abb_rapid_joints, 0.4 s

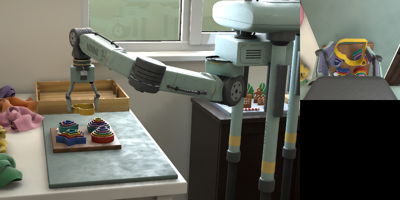R joints -33 103 77 99 -105 -100 25, 697 -156 101, 0 0 -100, -100 6 0, 81. Torso joints 618. Base. Camera 872 1527 547, -24 -94 -24, -97 24 2
MoveAbsJ [-32.8,103.0,77.4,98.7,-105.2,-100.2,24.8], vmax, fine, tool0;
g_MoveTo 80.6;
Set_torso [618.2];
Set_base [0.0,0.0,0.0];

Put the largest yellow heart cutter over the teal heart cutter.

MoveAbsJ [-35.5,102.6,79.2,90.6,-102.9,-100.4,70.0], vmax, fine, tool0;
g_MoveTo 74.9;
